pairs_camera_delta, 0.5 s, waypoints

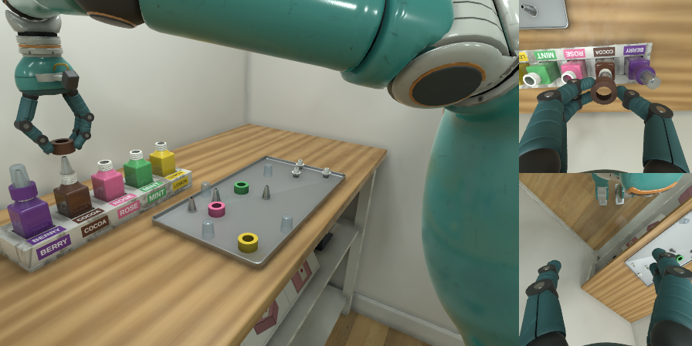R 414 -254 655, -3 92 39, -95 9 -30, 126, tips 0 -75 146, 12 74 147, -12 74 147. L -356 -55 580, -4 92 39, -59 30 -75, 28, tips 0 22 145, 12 -22 146, -12 -23 146. Base. Camera 1170, 3 -92 -39

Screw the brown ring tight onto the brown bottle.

R: position x=+0 y=+0 z=+0 | L: position x=-1 y=+22 z=+8 rotation rx=+0.0 ry=+0.0 rz=+0.1 grip=-15 thumb thumb_x=+0 thumb_y=-12 thumb_z=-4 index index_x=+0 index_y=+9 index_z=-3 middle middle_x=+0 middle_y=+8 middle_z=-2
